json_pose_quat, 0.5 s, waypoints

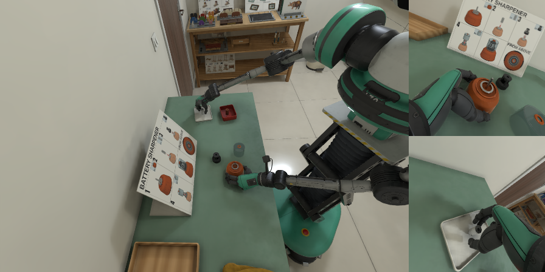R 410 -654 33, 1 0 -100, 37 -93 0, 36, tips 15 21 125, 24 72 125, 7 73 126, -10 40 66, -22 39 59. L 428 -174 22, 8 -82 -57, -100 -10 0, 79, tips 16 2 124, 24 -91 126, 6 -93 126, -10 -43 56, -22 -41 51. Base. Camera 666 231 860, -17 -63 -76, -92 37 -10
{"right": {"position": [0.410, -0.654, 0.033], "rotation": [0.001, -0.982, -0.190, -0.006], "gripper": 0.036, "thumb": [0.015, 0.021, 0.125], "index": [0.024, 0.072, 0.125], "middle": [0.007, 0.073, 0.126], "ring": [-0.010, 0.040, 0.066], "little": [-0.022, 0.039, 0.059]}, "left": {"position": [0.428, -0.174, 0.022], "rotation": [0.313, 0.656, -0.595, 0.342], "gripper": 0.079, "thumb": [0.016, 0.002, 0.124], "index": [0.024, -0.091, 0.126], "middle": [0.006, -0.093, 0.126], "ring": [-0.010, -0.043, 0.056], "little": [-0.022, -0.041, 0.051]}, "base": [0.000, 0.000, 0.000]}

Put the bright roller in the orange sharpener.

{"right": {"position": [0.411, -0.654, 0.028], "rotation": [-0.001, -0.982, -0.190, -0.007], "gripper": 0.035, "thumb": [0.015, 0.023, 0.125], "index": [0.024, 0.071, 0.125], "middle": [0.007, 0.071, 0.126], "ring": [-0.010, 0.041, 0.066], "little": [-0.021, 0.039, 0.058]}, "left": {"rotation": [0.313, 0.657, -0.595, 0.342], "gripper": 0.065, "thumb": [0.018, -0.043, 0.119], "index": [0.022, -0.068, 0.124], "middle": [0.006, -0.073, 0.123], "little": [-0.021, -0.041, 0.052]}}
